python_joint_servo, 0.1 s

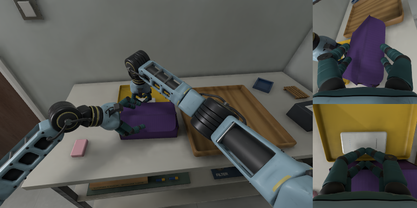R joints 71 5 -51 50 -140 93 -45, 657 -104 70, 26 -6 -96, -22 -98 0, 0, tips 19 -5 130, 19 8 130, -19 7 130, -19 -6 130. L joints 46 30 -49 108 -105 55 -144, 494 -54 134, 24 -83 -50, -87 5 -49, 66, tips 19 41 131, 19 -41 131, -19 -42 131, -19 49 130. Torso joints 614. Base. Head -16 42. Camera 134 -23 520, 71 -20 -68, -28 -96 0
right.servo_j([1.242, 0.088, -0.889, 0.873, -2.448, 1.615, -0.791])
right.gripper.move(0.000)
right.move_thumb(0.019, -0.005, 0.130)
right.move_index(0.019, 0.008, 0.130)
right.move_middle(-0.019, 0.007, 0.130)
right.move_ring(-0.019, -0.006, 0.130)
left.servo_j([0.806, 0.530, -0.856, 1.877, -1.828, 0.958, -2.517])
left.gripper.move(0.066)
left.move_thumb(0.019, 0.041, 0.131)
left.move_index(0.019, -0.041, 0.131)
left.move_middle(-0.019, -0.042, 0.131)
left.move_ring(-0.019, 0.049, 0.130)
torso.move(0.614)
base.move(0.000, 0.000, 0.000)
head.move(-0.281, 0.741)

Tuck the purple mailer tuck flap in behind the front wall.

right.servo_j([1.239, 0.090, -0.890, 0.880, -2.448, 1.617, -0.788])
right.gripper.move(0.001)
right.move_thumb(0.019, -0.003, 0.129)
right.move_index(0.019, 0.004, 0.129)
right.move_middle(-0.019, 0.003, 0.128)
right.move_ring(-0.019, -0.004, 0.129)
left.servo_j([0.830, 0.501, -0.857, 1.822, -1.820, 0.954, -2.547])
left.gripper.move(0.031)
left.move_thumb(0.019, 0.024, 0.129)
left.move_index(0.019, -0.015, 0.127)
left.move_middle(-0.019, -0.017, 0.127)
left.move_ring(-0.019, 0.019, 0.128)
head.move(-0.280, 0.741)
